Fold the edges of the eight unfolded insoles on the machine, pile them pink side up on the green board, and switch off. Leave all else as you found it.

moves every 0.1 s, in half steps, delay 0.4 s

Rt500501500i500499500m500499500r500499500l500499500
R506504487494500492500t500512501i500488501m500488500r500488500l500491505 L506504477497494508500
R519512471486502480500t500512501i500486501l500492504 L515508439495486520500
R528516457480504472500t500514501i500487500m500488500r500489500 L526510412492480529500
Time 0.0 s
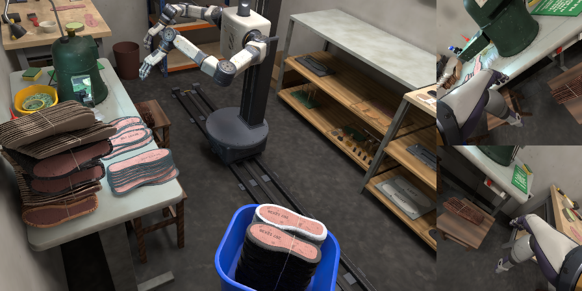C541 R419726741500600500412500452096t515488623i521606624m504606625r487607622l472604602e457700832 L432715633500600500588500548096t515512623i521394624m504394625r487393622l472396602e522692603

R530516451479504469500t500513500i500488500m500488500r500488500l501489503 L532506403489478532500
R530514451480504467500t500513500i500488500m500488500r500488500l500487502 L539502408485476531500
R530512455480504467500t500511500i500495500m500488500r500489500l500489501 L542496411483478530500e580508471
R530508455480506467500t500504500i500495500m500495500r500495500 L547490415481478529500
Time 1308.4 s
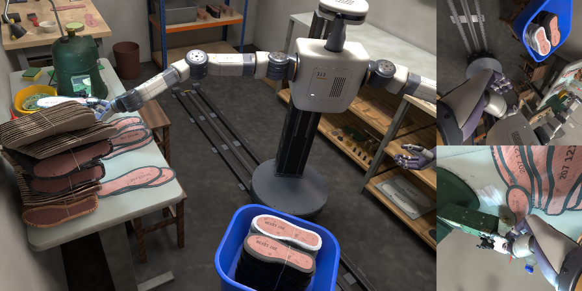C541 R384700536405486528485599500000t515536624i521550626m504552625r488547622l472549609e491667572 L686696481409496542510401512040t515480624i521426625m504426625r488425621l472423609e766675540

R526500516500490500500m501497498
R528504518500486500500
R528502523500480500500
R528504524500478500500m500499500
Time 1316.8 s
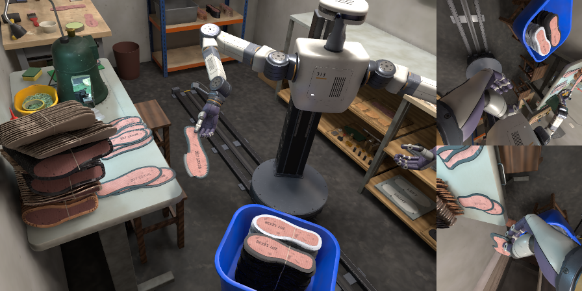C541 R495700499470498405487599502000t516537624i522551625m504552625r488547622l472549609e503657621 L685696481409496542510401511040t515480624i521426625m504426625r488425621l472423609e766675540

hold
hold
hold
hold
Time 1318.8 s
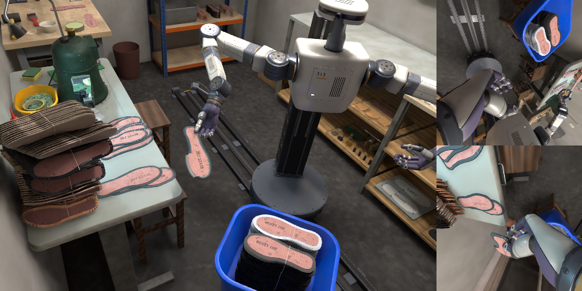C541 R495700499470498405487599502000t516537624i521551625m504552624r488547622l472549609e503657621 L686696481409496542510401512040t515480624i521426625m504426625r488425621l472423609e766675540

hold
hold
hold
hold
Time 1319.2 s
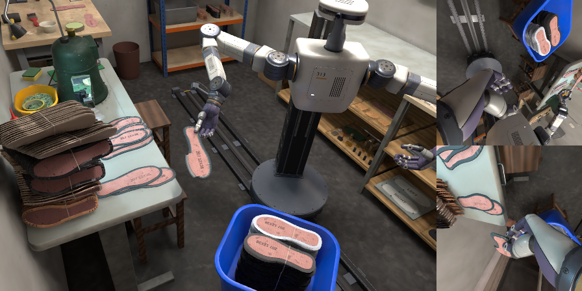C541 R495700499470498405487599502000t516537624i521551625m504552624r488547622l472549609e503657621 L686696481409496542510401512040t515480624i521426625m504426625r488425621l472423609e766675540

Ri499493498m500497499
hold
hold
hold
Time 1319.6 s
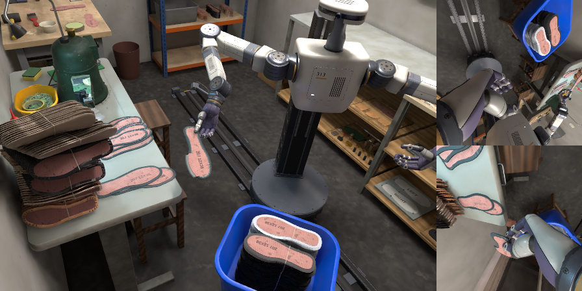C541 R495700499470498405487599502000t516537624i521551625m504552624r488547622l472549609e503657621 L686696481409496542510401512040t515480624i521426625m504426625r488425621l472423609e766675540

R463488510497522501500
R425478521494544500500
R405474530492558497500
R409478536492560497500
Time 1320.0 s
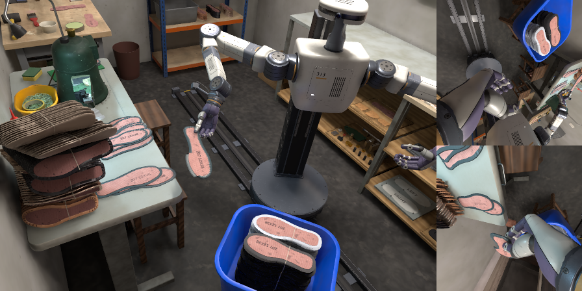C541 R495700499470498405487599502000t515537624i521551626m504552624r488547622l472549609e503657621 L686696481409496542510401512040t515480624i521426625m504426625r488425621l472423609e766675540

R417482545492560499500
R423486550493560502500
R427492557493562502500
R437496561493560502500
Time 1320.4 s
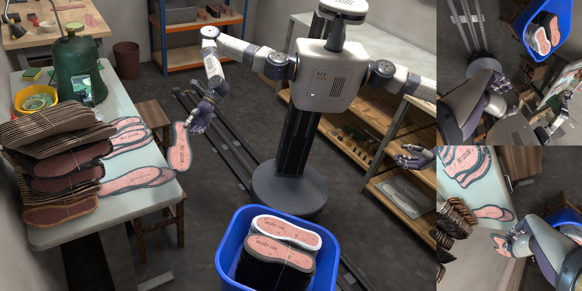C541 R480696504443496418488599503000t515537624i521551626m504552624r488547622l472549609e502660619 L685696481409496542509401512040t515480624i521426625m504426625r488425621l472423609e766675540

R445502566492560504500
R453506568492560504500
R463512570494562504500e486510474
R471518572494562504500e487512470
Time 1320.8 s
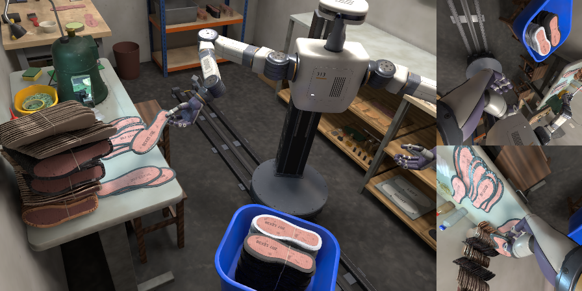C541 R464693516415492448489599503000t515537624i521551626m504552624r488547622l472549609e500661616 L686696481409496542510401512040t515480624i521426625m504426625r488425621l472423609e766675540

R481524572495560507500
R486524569495556507500
R494516547497538503500
hold
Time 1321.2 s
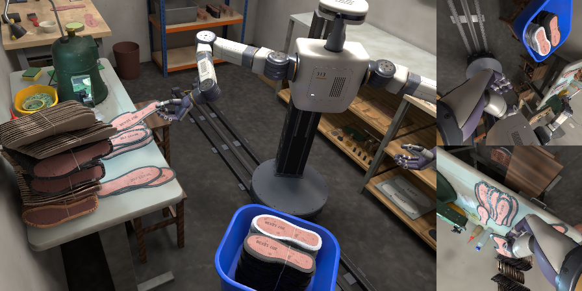C541 R455694529402488481488599503000t515537624i521551626m504552624r488547622l472549609e498662613 L686696481409496542510401512040t515480624i521426625m504426625r488425621l472423609e766675540

R501502503500502500500
hold
hold
hold
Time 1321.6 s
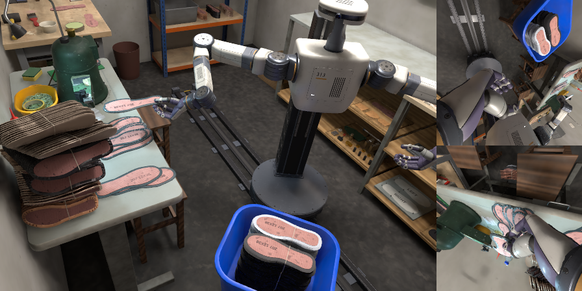C541 R452698544403485518486599504000t515537624i521551626m504552624r488547622l472549609e496663608 L685696481409496542509401512040t515480624i521426625m504426625r488425621l472423609e766675540

hold
hold
hold
hold
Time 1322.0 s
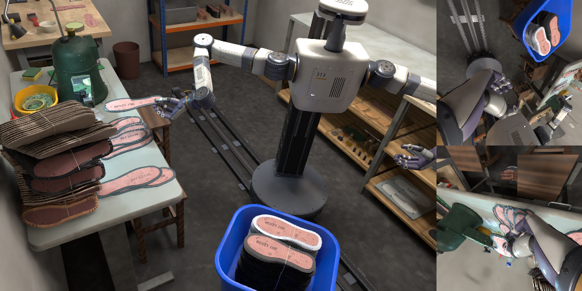C541 R452699544403485518485599505000t515537624i521551626m504552624r488547622l472549609e496663608 L685696481409496542510401512040t515480624i521426625m504426625r488425621l472423609e766675540

hold
hold
hold
R496500499
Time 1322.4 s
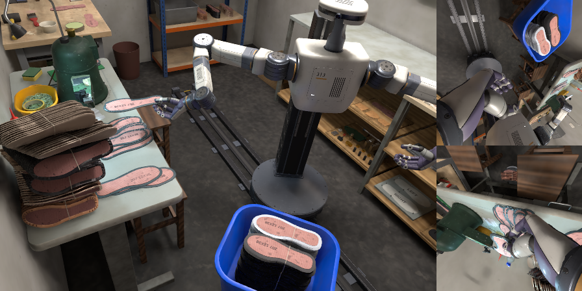C541 R452699544403485518485599505000t515537624i521551626m504552624r488547622l472549609e496663608 L686696481409496542510401512040t515480624i521426625m504426625r488425621l472423609e766675540

R472500496498502499500
R444500491496502499500
R426498487496502499500
R424498486496502499500
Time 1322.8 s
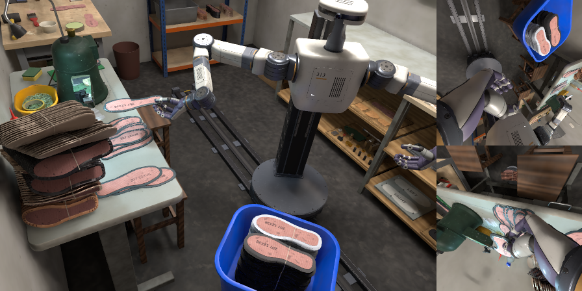C541 R452699544403485518485599505000t515537624i521551626m504552624r488547622l472549609e496663608 L686696481409496542510401512040t515480624i521426625m504426625r488425621l472423609e766675540

R429498486496502499500t500512496i500493497m501496498
R428498488494502498500
R426498487
R426498487496500499500
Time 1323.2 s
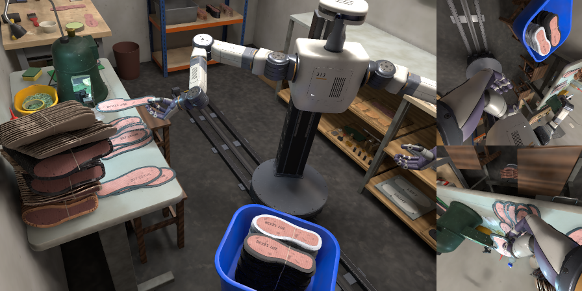C541 R443699542403486520486599503000t515537624i521551626m504552624r488547622l472549609e496663607 L686696481409496542510401512040t515480624i521426625m504426625r488425621l472423609e766675540

R426498487498498499500
R427500490
R427500490500496500500
R432500489
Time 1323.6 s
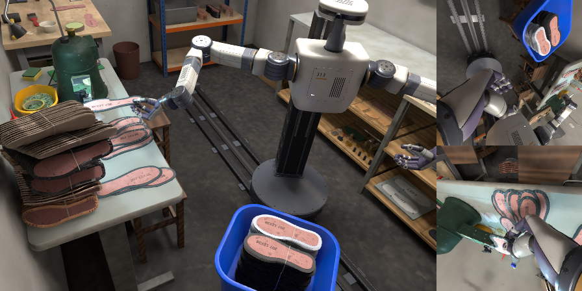C541 R428698540403488522487599500000t515537624i522550625m504552624r488547622l472549609e494663602 L686696481409496542510401512040t515480624i521426625m504426625r488425621l472423609e766675540

R456500493
R482500498
hold
hold
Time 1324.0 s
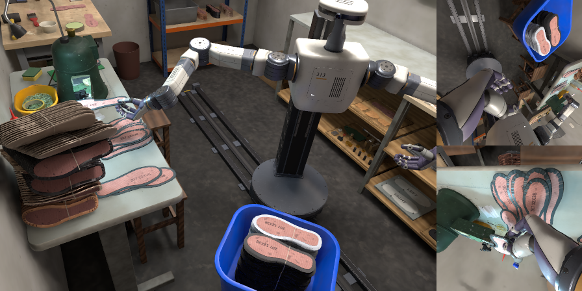C541 R413698538403488521488599499000t515537624i522550625m504552624r488547622l472549609e493664597 L686696481409496542510401512040t515480624i521426625m504426625r488425621l472423609e766675540

hold
hold
hold
R499500504t502512496
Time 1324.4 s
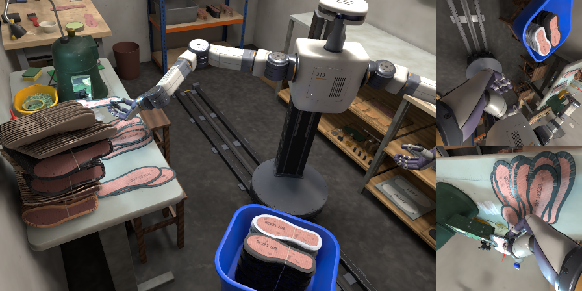C541 R407698537403488521488599500000t515537624i522550625m504552624r488547622l472549609e492664594 L686696481409496542510401512040t515480624i521426625m504426625r488425621l472423609e766675540

R499500508
R498500512
R497500514
R497500514
